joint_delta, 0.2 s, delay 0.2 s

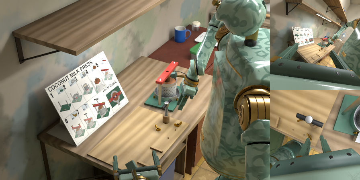R joints 60 98 -122 130 24 -33 -103, 200 -404 103, 34 10 -94, 9 -99 -7, 34. L joints 3 51 -3 107 -69 79 -98, 380 225 343, 16 -98 -7, -99 -16 5, 110. Torso joints 505. Base. Camera 322 1128 1175, 5 -84 -54, -100 -5 -2

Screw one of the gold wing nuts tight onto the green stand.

R477431458472337518508497 B500500500
